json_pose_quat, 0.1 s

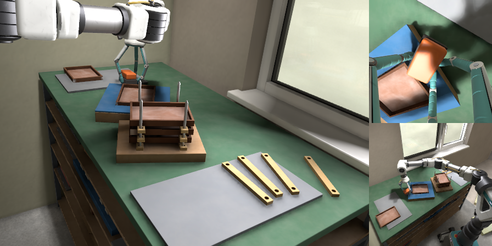R 630 -402 859, -11 4 -99, 49 -87 -9, 39, tips 0 -44 198, 14 12 196, -10 13 195. Base. Camera -606 -572 1290, 90 -4 -44, -1 -100 8
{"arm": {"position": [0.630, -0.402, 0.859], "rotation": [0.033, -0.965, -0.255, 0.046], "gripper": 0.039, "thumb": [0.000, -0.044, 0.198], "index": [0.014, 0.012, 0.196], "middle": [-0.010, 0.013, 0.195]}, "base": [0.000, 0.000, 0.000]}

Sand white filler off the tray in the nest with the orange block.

{"arm": {"position": [0.625, -0.390, 0.861], "rotation": [0.032, -0.964, -0.258, 0.047], "gripper": 0.024, "thumb": [0.000, -0.005, 0.189], "index": [0.013, -0.010, 0.192], "middle": [-0.015, -0.010, 0.192]}, "base": [0.000, 0.000, -0.001]}
